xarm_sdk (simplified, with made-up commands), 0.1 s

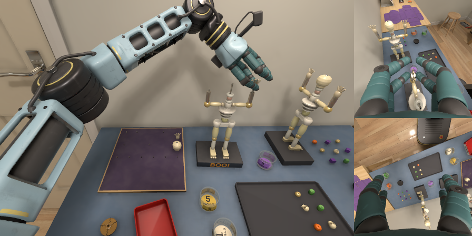R 381 -281 377, 0 0 -100, 0 100 0, 112, tips 19 -66 131, 19 66 131, -19 66 131, -19 -66 131. L 583 -31 299, 5 -79 -62, -100 -7 0, 10, tips 19 13 131, 19 -13 131, -19 -13 131, -19 13 132. Base. Head 20 37. Camera 135 29 481, 75 27 -61, 34 -94 0
right.set_servo_cartesian([381.0, -281.2, 376.7, 179.9, -0.1, 180.0])
right.set_gripper_position(850)
right.move_thumb(18.6, -65.9, 131.1)
right.move_index(18.6, 65.7, 131.2)
right.move_middle(-18.6, 65.7, 131.2)
right.move_ring(-18.6, -65.7, 131.2)
left.set_servo_cartesian([582.6, -31.0, 298.9, 179.8, -52.0, -86.0])
left.set_gripper_position(74)
left.move_thumb(18.6, 12.9, 131.0)
left.move_index(18.6, -12.9, 131.2)
left.move_middle(-18.6, -13.1, 131.3)
left.move_ring(-18.6, 13.3, 131.5)
base.move(0.0, 0.0, 0.0)
head.move(19.8, 37.2)

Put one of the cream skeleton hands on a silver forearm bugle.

right.set_servo_cartesian([380.9, -281.2, 376.7, 180.0, -0.1, 180.0])
left.set_servo_cartesian([582.2, -31.3, 294.3, 179.8, -52.0, -86.0])
left.set_gripper_position(76)
left.move_thumb(18.6, 13.1, 131.0)
left.move_index(18.6, -13.3, 131.3)
left.move_middle(-18.6, -9.2, 129.8)
left.move_ring(-18.6, 9.4, 130.5)
base.move(0.0, -0.1, 0.0)
